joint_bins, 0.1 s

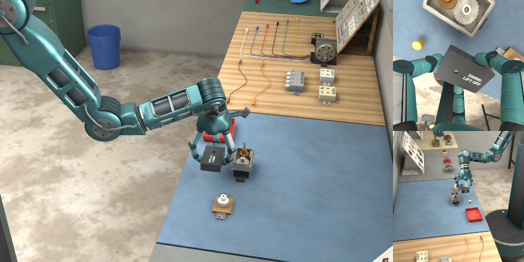R joints 1 25 84 38 -94 116, 537 60 74, 0 1 -100, -32 -95 -1, 59, tips 0 -36 151, 34 19 151, -32 19 152. Torso joints 711. Camera 335 -1121 921, 11 83 -54, 99 -13 0

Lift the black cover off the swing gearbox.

128 127 120 128 135 123 75 128 128 128 128 128 128 128 128 128 128
